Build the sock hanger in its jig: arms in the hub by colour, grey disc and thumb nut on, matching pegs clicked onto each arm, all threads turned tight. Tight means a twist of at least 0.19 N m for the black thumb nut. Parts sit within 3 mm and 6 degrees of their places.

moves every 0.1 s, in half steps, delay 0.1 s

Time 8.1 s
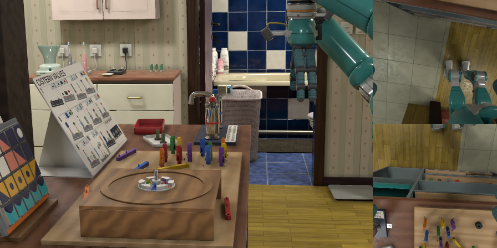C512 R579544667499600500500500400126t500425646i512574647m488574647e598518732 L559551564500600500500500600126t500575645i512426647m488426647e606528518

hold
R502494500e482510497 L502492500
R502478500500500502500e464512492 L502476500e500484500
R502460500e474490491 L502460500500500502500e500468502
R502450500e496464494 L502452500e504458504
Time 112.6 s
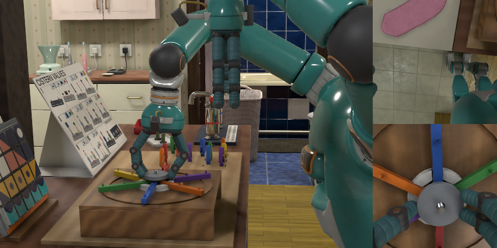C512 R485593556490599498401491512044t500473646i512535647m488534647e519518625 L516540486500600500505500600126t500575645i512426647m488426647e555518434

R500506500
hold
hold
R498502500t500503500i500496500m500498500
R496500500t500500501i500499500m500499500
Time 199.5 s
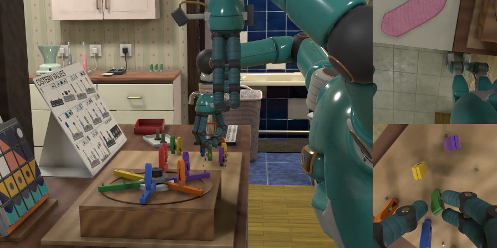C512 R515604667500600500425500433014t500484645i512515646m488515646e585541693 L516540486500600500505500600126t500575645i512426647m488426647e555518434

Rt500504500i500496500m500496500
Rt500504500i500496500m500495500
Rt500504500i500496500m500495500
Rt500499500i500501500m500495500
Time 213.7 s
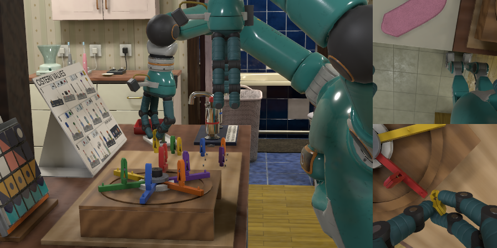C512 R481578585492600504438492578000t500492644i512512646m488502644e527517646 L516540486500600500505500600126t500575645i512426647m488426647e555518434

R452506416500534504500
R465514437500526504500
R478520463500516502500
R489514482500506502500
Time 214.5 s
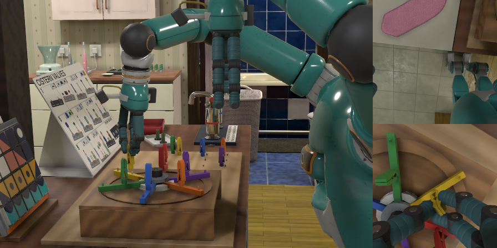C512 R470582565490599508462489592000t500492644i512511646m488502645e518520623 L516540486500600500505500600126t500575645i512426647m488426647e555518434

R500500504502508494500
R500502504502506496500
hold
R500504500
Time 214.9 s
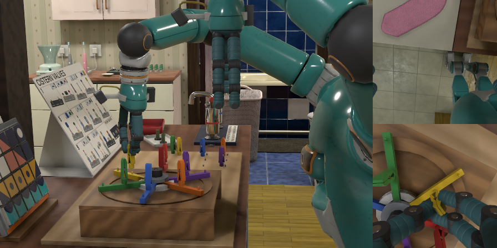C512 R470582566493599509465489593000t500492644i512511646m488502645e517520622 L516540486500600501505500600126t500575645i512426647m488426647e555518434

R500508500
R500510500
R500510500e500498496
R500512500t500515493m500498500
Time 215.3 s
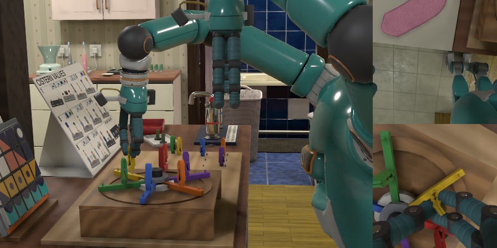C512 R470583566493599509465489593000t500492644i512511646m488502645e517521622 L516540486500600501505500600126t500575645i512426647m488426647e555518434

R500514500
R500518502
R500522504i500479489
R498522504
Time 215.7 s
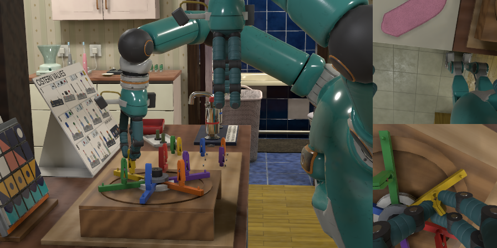C512 R470585566492599509465489593000t500492644i512511646m488502645e517521622 L516539486500600501505499600126t500575645i512426647m488426647e555518434

hold
R498510502
R498504502
R500500500
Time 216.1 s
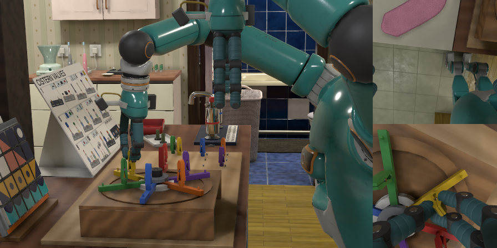C512 R470585566492599509465489593000t500492644i512512646m488502645e517521622 L516540486500600501505500600126t500575645i512426647m488426647e555518434

R500498500
hold
hold
R500504500t500511494i500484492m500499499
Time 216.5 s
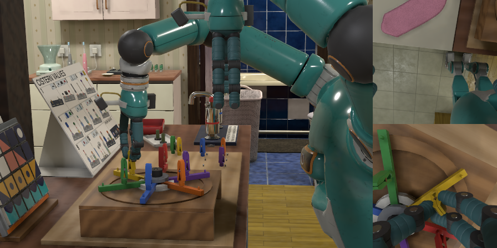C512 R470585566493599509465489593000t500492644i512512646m488502645e517521622 L516540486500600501505500600126t500575645i512426647m488426647e555518434

R500508500t500504498i500494498m500499500
R500508500t500499500i500501500m500501500
Rt500498500i500502500m500502500
Rt500497500i500503500m500504500
R498500500t500496500i500503500m500506501
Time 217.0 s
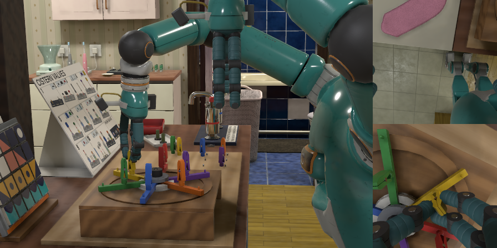C512 R470586566493599509465489593000t500491644i512514646m488502645e517521622 L516540486500600500505500600126t500575645i512426647m488426647e555518434

R498470500t500486501i500512500m500521501
R500444502t500484501i500515500m500524501
R505450518500492498500t500487501i500510500m500518501
R506470538500480498500i500503500e513484533
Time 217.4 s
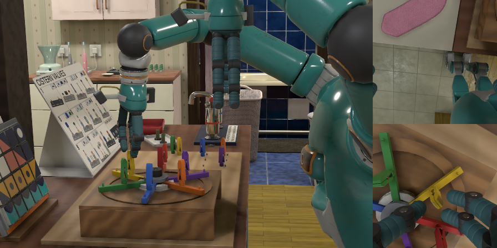C512 R470580566493599509465489593026t500479645i512524646m488519646e518520622 L516540486500600500505500600126t500575645i512426647m488426647e555518434

R507490566498464498500e517494569
R512502590498452498500e522504595
R515512603498446496500e527514605
R515514605498444496500e530518601
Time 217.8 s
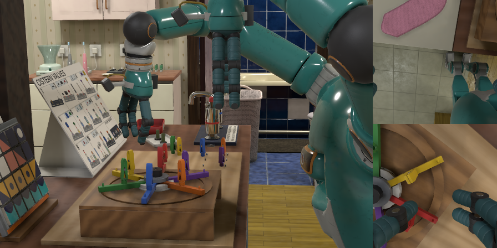C512 R472577579492599506444490582038t500472645i512527646m488527647e522518636 L516540486500600501505499600126t500575645i512426647m488426647e555518434

R513514604498444494500e536522595
R513518604500442494500e538526586
R513520606500442496500e542526580
R513518604500444496500
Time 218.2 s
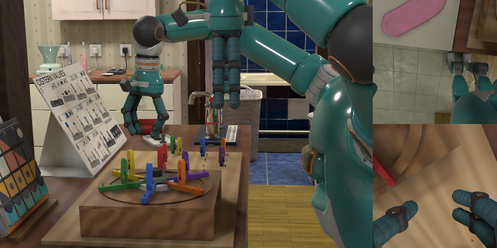C512 R475580602493600502415493552038t500472645i512527646m488527647e529523656 L516540486500600501505499600126t500575645i512426647m488426647e555518434

R515522603500444496500
R513520604500442496500
R513520604502442496500
R513522604502442496500
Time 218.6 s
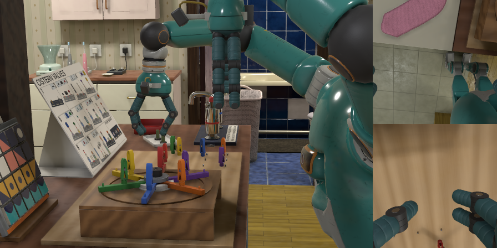C512 R478584624495600499401495512038t500472645i512527646m488527647e539529671 L516540486500600501505499600126t500575645i512426647m488426647e556518434

R513526604502442496500e544516538
R512526602502444496500
R512528600502444496500
R514530597502446496500
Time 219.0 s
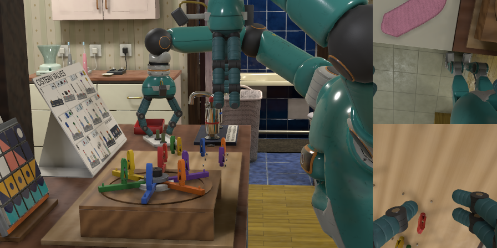C512 R480589646498600499404498471038t500472645i512527646m488527647e549533680 L516540486500600501505499600126t500575645i512426647m488426647e556518434

R511530580502454498500
R506528554502466500500
R503518526502482500500
R500506508
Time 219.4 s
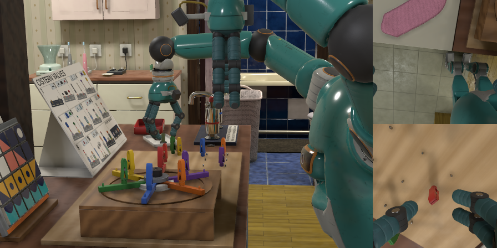C512 R483596663500600499419500441038t500472645i512527646m488527647e555537685 L516540486500600501505499600126t500575645i512426647m488426647e556518434

hold
hold
R500510500t500504500i500496500m500496500
R500520500500502500500t500505500i500495500m500495500
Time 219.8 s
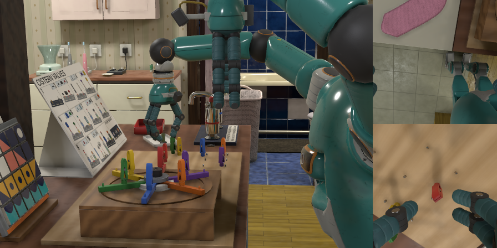C512 R483596665500600500421500439038t500472645i512527646m488527647e555538685 L516540486500600501505500600126t500575645i512426647m488426647e556518434

R500528500t500505500m500495500
R500530500500502500500t500505500i500495500m500495500
R500524500500502500500t500505500i500495500m500495500
R500518500t500505500i500495500m500495500
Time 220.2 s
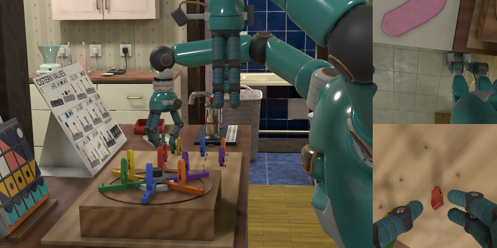C512 R483602665500600500420500440025t500479645i512521646m488521647e555539685 L516540486500600500505500600126t500575645i512426647m488426647e556518434

R500510500t500505500i500495500m500495500
R500504500t500505500i500495500m500495500
Rt500505500i500495500m500495500
Rt500505500i500495500m500495500
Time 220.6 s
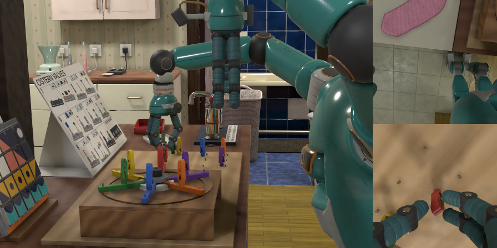C512 R483604665500600500420500440013t500485645i512515646m488515647e555540685 L516540486500600500505500600126t500575645i512426647m488426647e556518434

Rt500505500i500495500m500495500
Rt500505500i500495500m500495500
Rt500500499i500499500m500495500
Rt500501499i500499499m500499499
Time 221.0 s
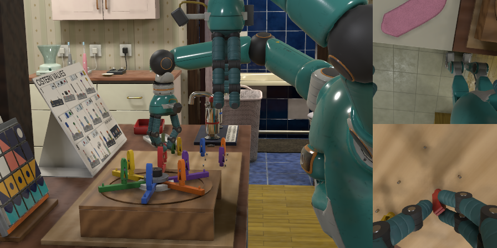C512 R483604665500600500420500440005t500489646i512511647m488511647e555540685 L516540486500600500505500600126t500575645i512426647m488426647e556518434

Rt500509496i500494497m500495497
Rt500516493i500489495m500491495
R500494500t500514494
R500486500i500489496
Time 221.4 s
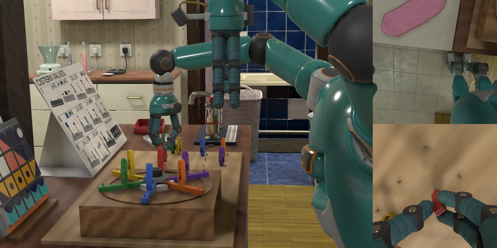C512 R483604665500600500420500440002t500491645i512511646m488509646e555540685 L516540486500600500505500600126t500575645i512426647m488426647e556518434

R500472500
R500464500
R500462500
R500466500e502486496
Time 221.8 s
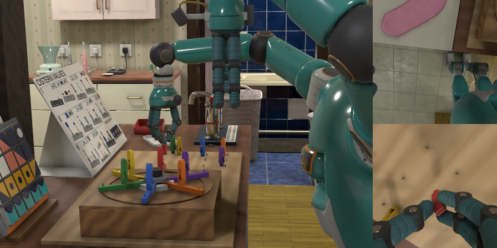C512 R483598665500600500420500440002t500491645i512511646m488509646e555539685 L516540486500600500505500600126t500575645i512426647m488426647e556518434

R500478498
hold
hold
hold
R501486476500514500500
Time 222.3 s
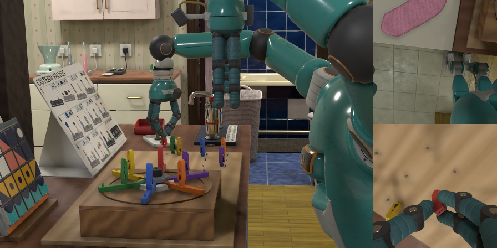C512 R483594664500600500420500440002t500491645i512511646m488509646e555537685 L516540486500600500505500600126t500575645i512426647m488426647e555518434

R502472448500528500500
R505466420500540502500
R506470402498550502500
R507472392498554502500e471478475
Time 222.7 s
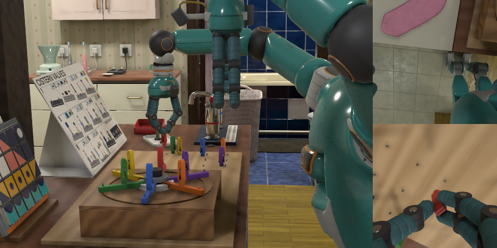C512 R483590655499600500410499456002t500491645i512511646m488509646e553535683 L516540486500600500505500600126t500575645i512426647m488426647e555518434

R507476392498556502500e467474469
R507476390498556502500e462476466
R507480390498556502500e458476460
R505482390498556502500e456472452
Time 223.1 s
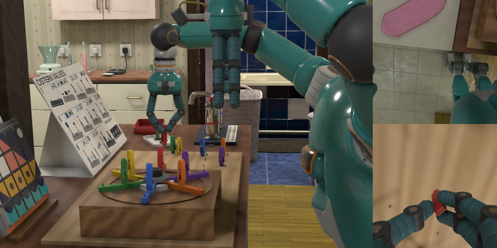C512 R485584631498600499400498495002t500491645i512511646m488509646e546530677 L516540486500600500505500600126t500575645i512426647m488426647e555518434

R505482390498556502500i500488495m500492497e456470446
R505484390500556502500e455470440
R507488390500556504500e457468432
R507492392500556504500
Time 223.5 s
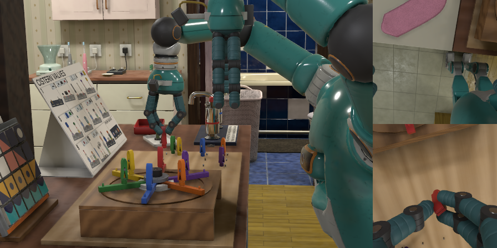C512 R486580607496600500406496535002t500491645i512511646m488509646e536524665 L516539486500600500505500600126t500575645i512426647m488426647e556518434

R506496398500552502500
R505506424498540502500
R502516454498526502500i500487495m500491497
R501514480500512500500
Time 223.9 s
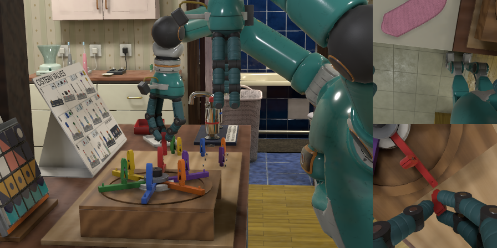C512 R488580586495600502425495566002t500491645i512511646m488509646e528519650 L516540486500600500505500600126t500575645i512426647m488426647e555518434

R500506494500504500500
Rt500513494
hold
hold
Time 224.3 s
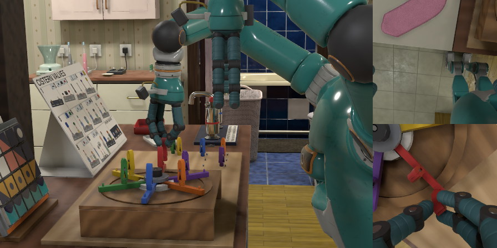C512 R488582583494600502429494570002t500491645i512510647m488508646e527519648 L516540486500600500505500600126t500575645i512426647m488426647e555518434

R496500504502498500500
R492500506502496500500
R494502504502496500500
R498502502
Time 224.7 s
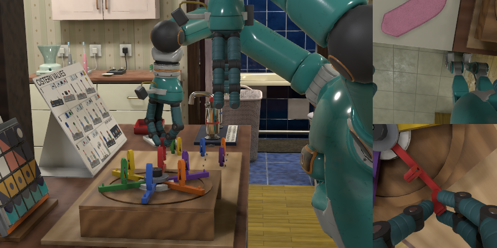C512 R487582584494600503428494569002t500491645i512510647m488508646e526519648 L516540486500600500505500600126t500575645i512426647m488426647e555518434

R500504500
R500506500
R500508500
R500510500
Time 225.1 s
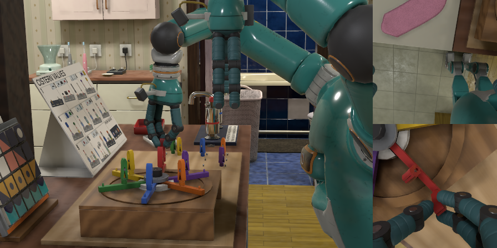C512 R487583584494600503427494568002t500491645i512510647m488508646e526520648 L516540486500600501505500600126t500575645i512426647m488426647e555518434

R500512500
R500514502
R500520502t500515492i500485493m500490495
R498524504t500517491i500484492m500489494
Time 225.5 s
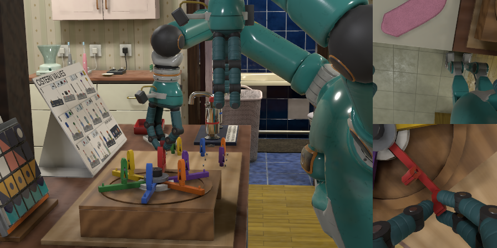C512 R487584584494600503427493568001t500491645i512510646m488508646e526520648 L516540486500600501505499600126t500575645i512426647m488426647e555518434

R498524504m500489495
Rt500516492
R498512502t500517492i500486495m500488495
R500504502
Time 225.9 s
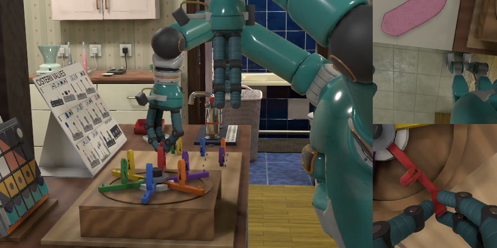C512 R487585584493600503427493568000t500492644i512511646m488508645e526521649 L516540486500600501505499600126t500575645i512426647m488426647e555518434

R500502502e502494496
R500500500
R500500500i500484493
R500500500
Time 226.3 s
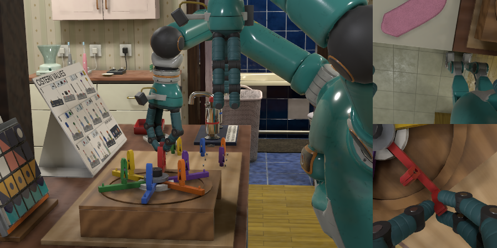C512 R487585584494600503427493568000t500492644i512511646m488508646e526520648 L516540486500600501505499600126t500575645i512426647m488426647e555518434

Rt500511494i500488495m500491496
Rt500511495
hold
R504500500500506500500
R508500500500510500500
R510500498500512500500
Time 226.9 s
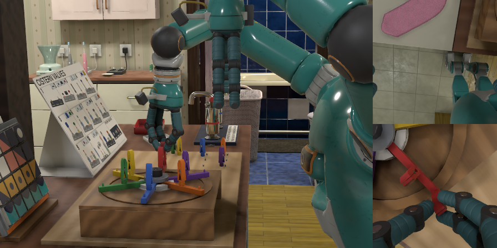C512 R487585584494600503429494570001t500492645i512511646m488508646e526520648 L516540486500600500505500600126t500575645i512426647m488426647e555518434

R508500498500510500500
R506500498500508500500
R506500500500506500500
hold
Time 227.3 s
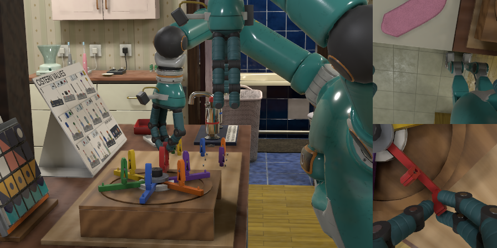C512 R489585584494600504434493575001t500491645i512511646m488508646e527519648 L516540486500600500505500600126t500575645i512426647m488426647e555518434

hold
R498500500500498498500
R496500500500496498500
hold
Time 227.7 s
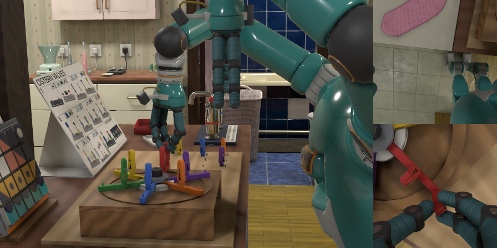C512 R489585584495600504434494575001t500491645i512511646m488508646e527519648 L516540486500600500505500600126t500575645i512426647m488426647e555518434

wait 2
R500506500t500506497i500494498m500496498
R500510500t500499500i500499500m500499500
R500510500t500498500i500501500m500502500
Rt500497500i500503500m500503500
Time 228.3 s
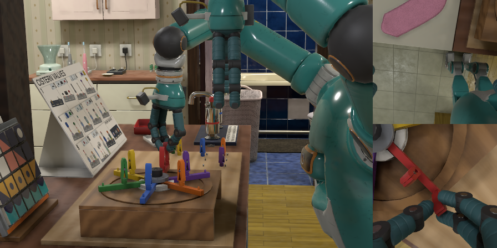C512 R489585584495600503433494574002t500491645i512512646m488509646e526519648 L516539486500600500505500600126t500575645i512426647m488426647e555518434

Rt500497500i500504500m500504500
R500496500t500491500i500508500m500509500
R500470500t500484501i500514500m500517501
R502446502i500511500m500514501
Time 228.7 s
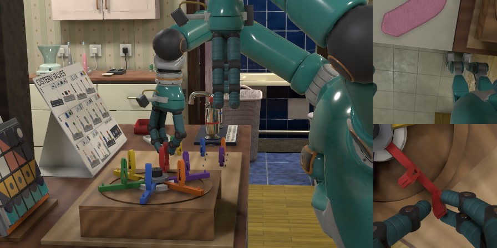C512 R489586584495600504433494574012t500486645i512516647m488513646e526520648 L516540486500600500505500600126t500575645i512426647m488426647e555518434

R507450512500494500500
R513470525500488500500
R524490547500478500500e530498545
R533502567498468498500e541508566
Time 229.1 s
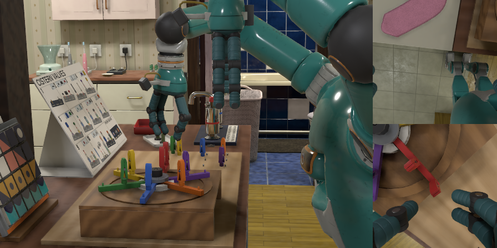C512 R490577586495600503430494572037t500472646i512527647m488527647e529517651 L516540486500600501505499600126t500575645i512426647m488426647e555518434

R540510580498464498500e549520578
R542516584500462496500e553526578
R542520582500462496500e557528574
R542520582500462496500
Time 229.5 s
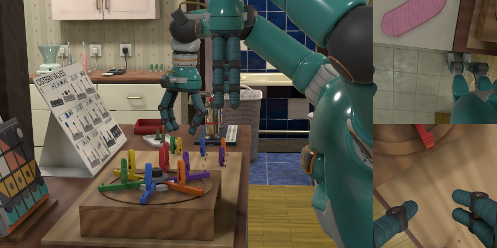C512 R498578603495600501414495552038t500472646i512527647m488527647e540521666 L516540486500600501505499600126t500575645i512426647m488426647e555518434

R542522582500462498500
R542524582500462498500
R542524582500462496500
R542526582500462496500
